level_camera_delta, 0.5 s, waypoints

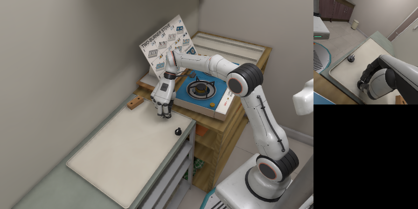R -16 906 830, 0 100 0, -51 0 -86, 8, tips 20 52 176, 33 79 177, 10 84 179, -14 59 82, -31 59 74. Base. Camera 942, -6 71 70, 100 8 0

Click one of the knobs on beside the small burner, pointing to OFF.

R510435504500504500492t503521493i499491497m499490496r499502498l500501498 B500500500
